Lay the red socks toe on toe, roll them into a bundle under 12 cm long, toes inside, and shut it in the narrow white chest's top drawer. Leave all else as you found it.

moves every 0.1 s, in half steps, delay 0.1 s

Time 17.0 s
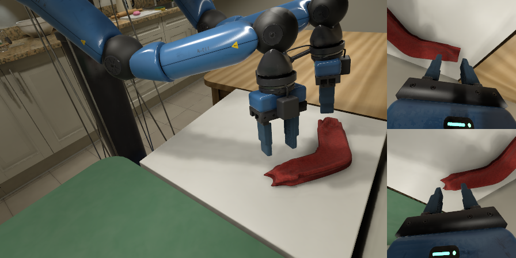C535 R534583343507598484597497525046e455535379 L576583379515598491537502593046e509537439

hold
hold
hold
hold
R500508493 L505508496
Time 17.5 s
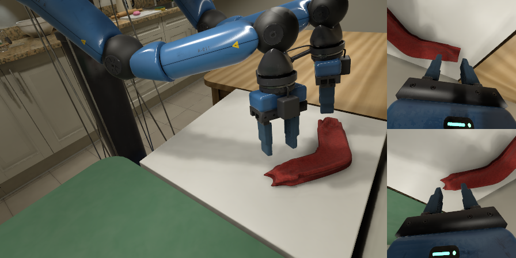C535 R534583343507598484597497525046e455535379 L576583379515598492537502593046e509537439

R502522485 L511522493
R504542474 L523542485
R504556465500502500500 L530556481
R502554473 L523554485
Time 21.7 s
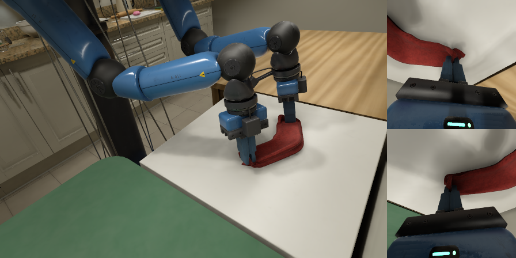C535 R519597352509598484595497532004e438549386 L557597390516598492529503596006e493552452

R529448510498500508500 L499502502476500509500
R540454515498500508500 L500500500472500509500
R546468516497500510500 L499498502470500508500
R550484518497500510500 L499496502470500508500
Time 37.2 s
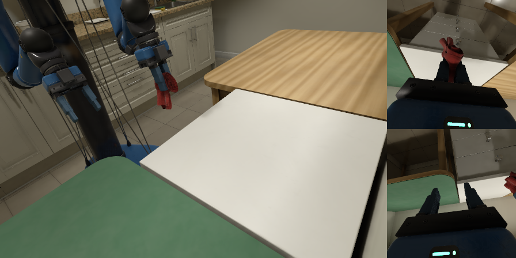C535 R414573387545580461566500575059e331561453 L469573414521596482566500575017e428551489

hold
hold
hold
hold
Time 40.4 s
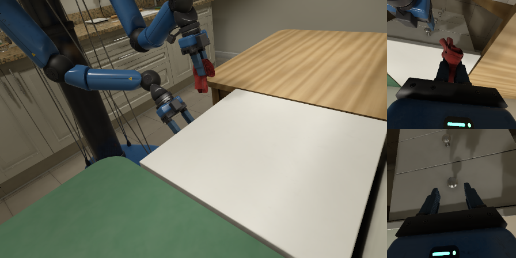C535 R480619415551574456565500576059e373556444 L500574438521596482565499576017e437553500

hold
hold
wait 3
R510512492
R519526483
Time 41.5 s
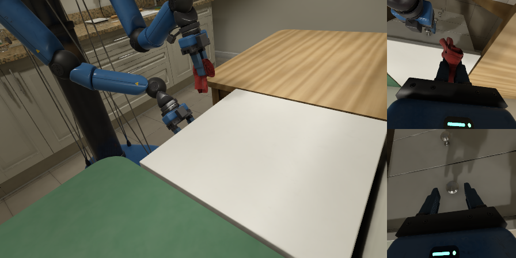C535 R486627410551574456565500576059e385550442 L500574438521596482565499576017e438553500

R510514492
hold
hold
R499500502500500500460
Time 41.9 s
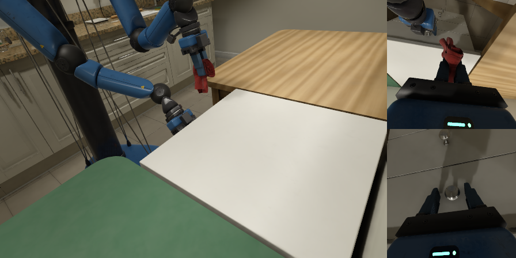C535 R488629409551574456565500576059e388548441 L499574438521596482565499576017e438553500

R500500500500500500460
R500498500500500500460
hold
R499500502500500500460
R500500500500500500460
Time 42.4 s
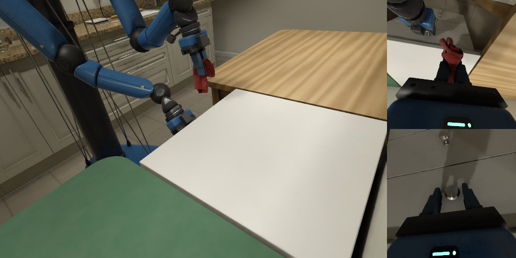C535 R488629409551574456565500576037e388548441 L500574438521596482565499576017e438553500

R498500499500500500466
hold
hold
hold
R477500515
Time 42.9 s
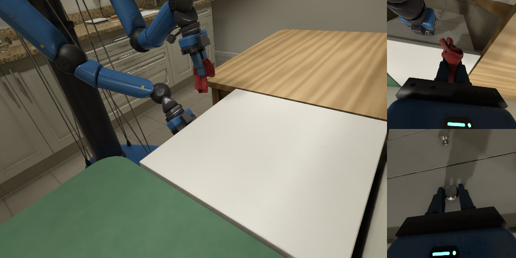C535 R488629409551574456565500576034e388548441 L500574438521596482565499576017e438553500

R457500533
R434500554
R420500565 L494494503498498499500
R419500566
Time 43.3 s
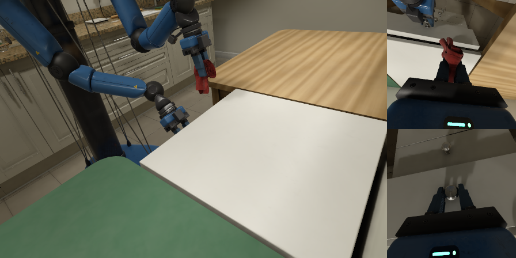C535 R479629417551574457565499576034e377554444 L500575438521596483565500576017e438553500

R424500562
R425500560
R425500560
R424500562
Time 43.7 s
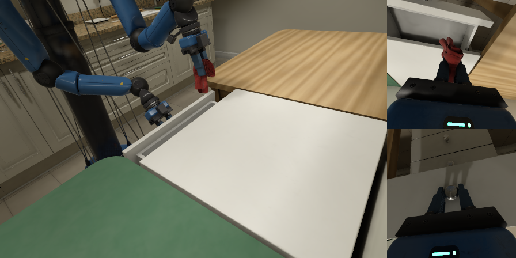C535 R461629433551574456565499576034e355560448 L500574438521596482565500576017e437553500

R424502562
R436502550
R453502537
R474502517
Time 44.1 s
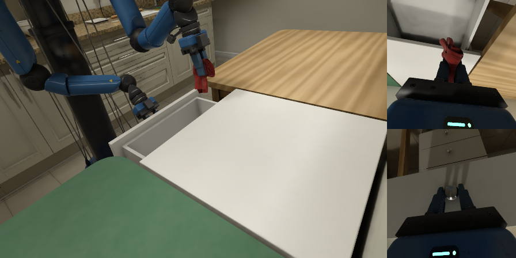C535 R448629444551574456566499576034e345561447 L499574438521596482565500576017e437553500

R490502506
hold
hold
hold
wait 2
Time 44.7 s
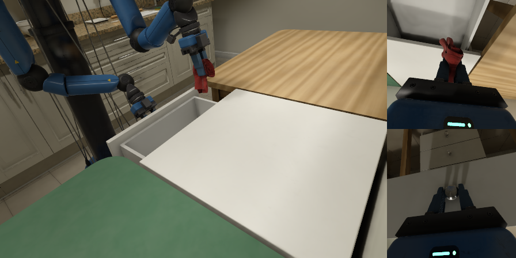C535 R447629445551574456565499576034e344561447 L499574438521596482565500576017e437553500

L496526502502500504500
L492554505506500506500
L490576508507500509500
L489588510508498510500
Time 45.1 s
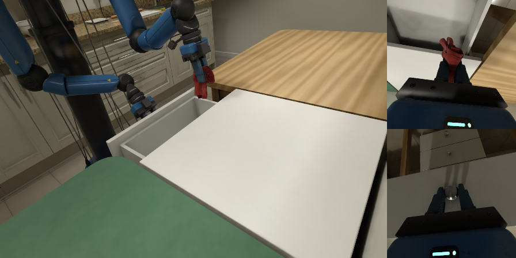C535 R447629445551574456565499576034e344561447 L499582439518597485565500576017e436554501

L489596510510498511500
L489596507510500511500
L491596507508500510500
L492594505508500510500
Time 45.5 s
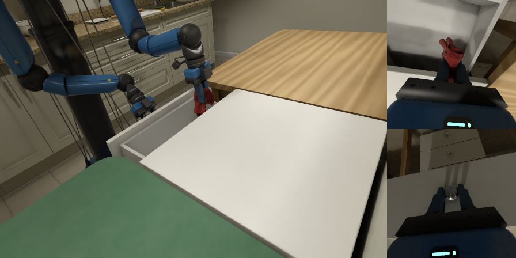C535 R447629445551574456565499576034e344561447 L496607441509599493565500576017e436555502

L493588500507498509500
L488582493507498509500
L480568483
L474556473
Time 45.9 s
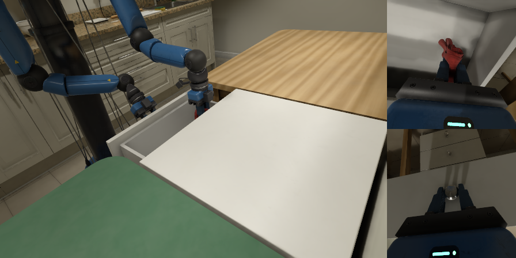C535 R447629445551574456565499576034e344561447 L494625439503600498565500576017e438552498

L472546469
L469540466
L471532467
L472526469
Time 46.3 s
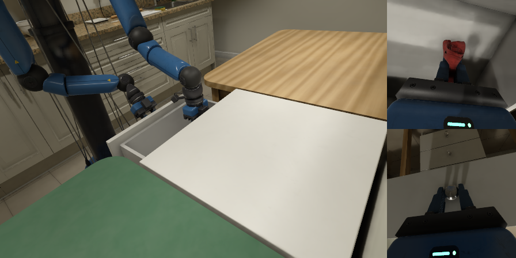C535 R447629445551574456565499576034e344561447 L487635432503600498565500576017e438550493

L474520469
L477516472
L486508485
hold
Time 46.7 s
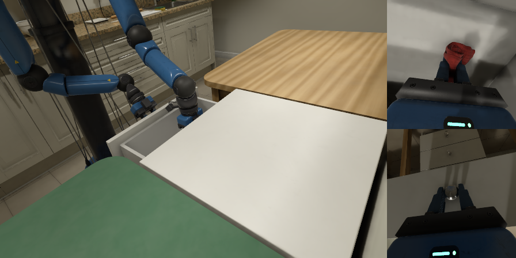C535 R447629445551574456565499576034e344561447 L483638427503600498565500576017e439548489

hold
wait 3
L498502499500500500529
hold
hold
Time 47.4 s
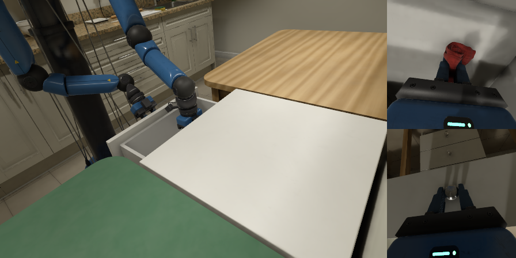C535 R447629445551574456565499576034e344561447 L482639427503600497565500576017e439548488

hold
L500498500
hold
L500486500
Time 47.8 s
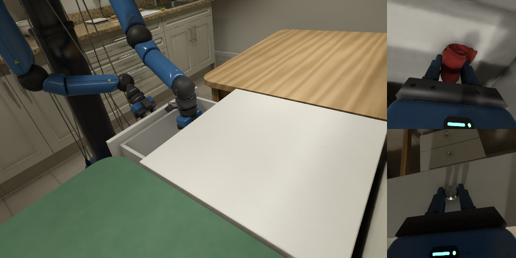C535 R447629445551574456565499576034e344561447 L482638427503600497565500576046e439548488

L500466500
L499448502
L501438503
L500434507
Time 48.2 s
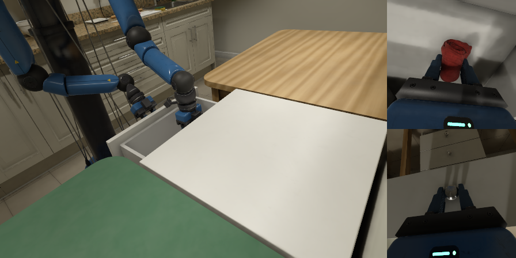C535 R447629445551574456565499576034e344561447 L482630427503600497565500576046e436551492

L502430513499500497500
L501426522498500496500
L502418529496500495500
L503414534494500494500
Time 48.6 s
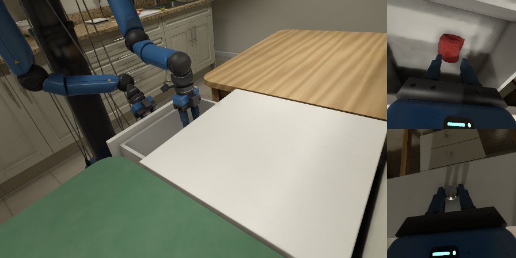C535 R447629445551574456565499576034e344561447 L483614430505600496565500576046e432554499

L505416535494500494500
L502426532496500495500
L502442524498500496500
L503462515499500497500
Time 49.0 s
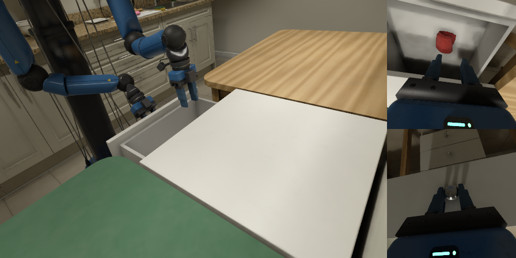C535 R447629445551574456565499576034e344561447 L483596438509599491565501576046e429557504

L500484507
hold
hold
hold
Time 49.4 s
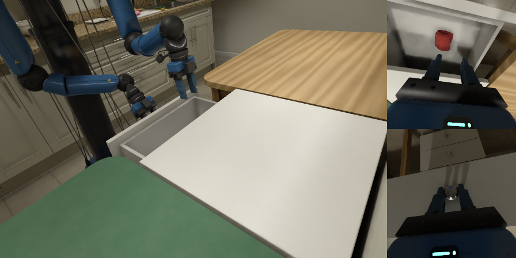C535 R447629445551574456565499576034e344561447 L483593439510599491565500576046e429557505

R518502481 L508492510496500495500
R542502460 L518484525493500491500
R565502441 L534474548488500486500
R578502430 L550466564483500481500
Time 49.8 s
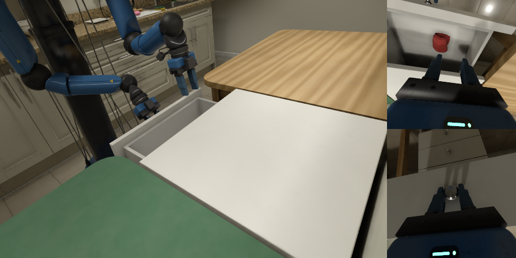C535 R455629438551574457565499576034e351561448 L487589445517597485565500576046e427558510

R583502426 L555462572481500477500
R580502427 L553460571481500477500
R579500428 L540470554487500483500
R576500431 L525482533493500489500
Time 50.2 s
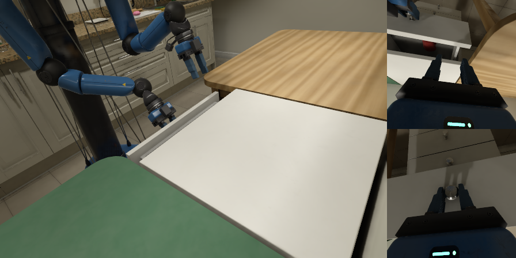C535 R473629423551574457565500576034e368557446 L498581460531591472565500576046e421561520

R565500441 L513494513
R551500453 L506500501
R536500466
R524500475
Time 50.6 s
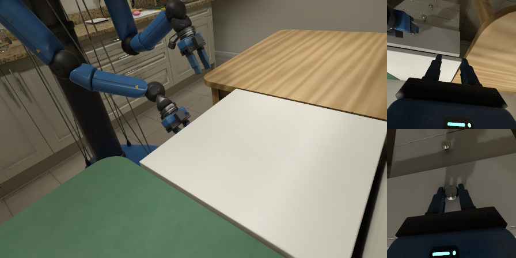C535 R484629413551574457565500576034e380552443 L499580462533590471565500576046e421561521

R520500477
R519500479
R510500487
R500500496
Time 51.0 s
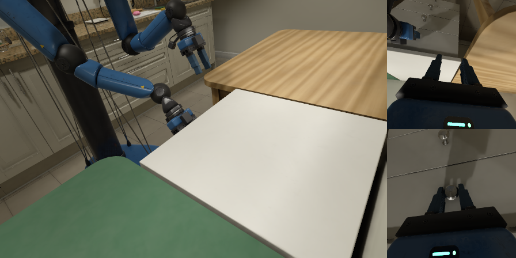C535 R489629409551574457565500576034e388548441 L500580462533590472565500576046e421561521

L498498499
hold
hold
hold
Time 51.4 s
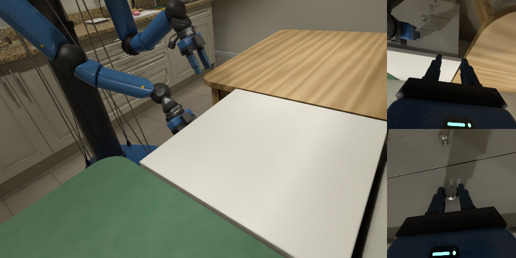C535 R489629409551574457565500576034e388548441 L499580462533590472565500576046e421561521

hold
L501500498
hold
hold
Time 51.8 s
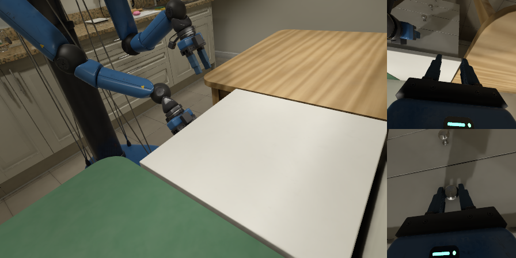C535 R489629409551574457565500576034e388548441 L500580462533590472565500576046e421561520

hold
R500500500500500500500
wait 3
R498500499500500500524
hold
hold
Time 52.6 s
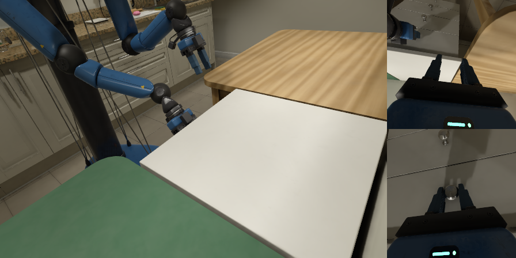C535 R489629409551574457565500576034e388548441 L500580461533590472565500576046e421561520

hold
hold
L500500500
R502498501
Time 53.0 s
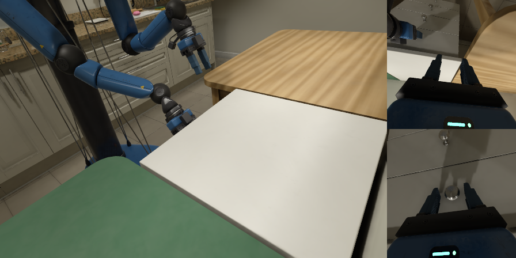C535 R488629409551574457565500576058e388548441 L500580461533590472565500576046e421561520

R491486507
R479470516
R464454525
R452442530
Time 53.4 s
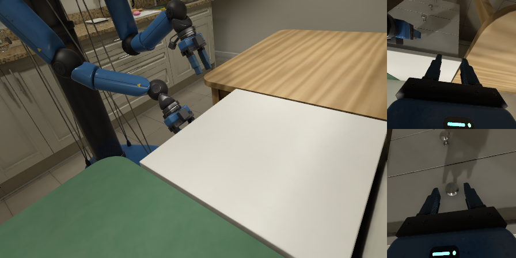C535 R484623412551574457565500576058e379553443 L500580461533590472565500576046e421561520

R442444528
R437450524
R444460516500502500500
R455470509
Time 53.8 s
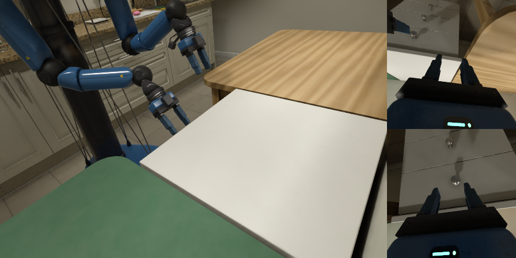C535 R471612418551574457565499576058e362559445 L500580461533590472565500576046e421561520

R475484504
hold
R500500500
hold
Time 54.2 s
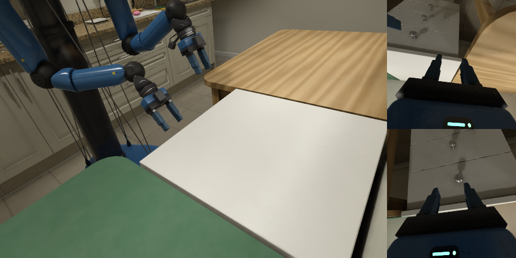C535 R468610418551574457565500576058e358560445 L500580461533590472565500576046e421561520

hold
hold
hold
hold
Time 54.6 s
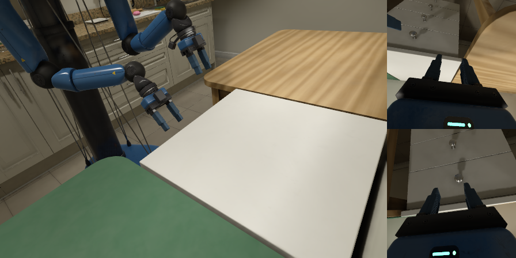C535 R468610418551574457565500576058e358560445 L500580461533590472565500576046e421561520

hold
hold
hold
hold
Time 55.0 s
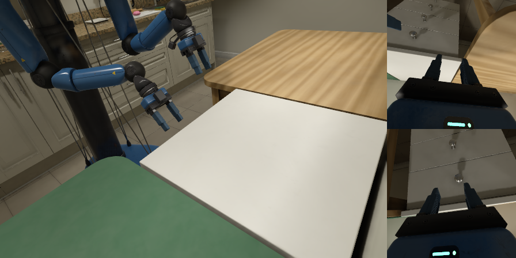C535 R468610418551574457565500576058e358560445 L500580461533590472565500576046e421561520

done
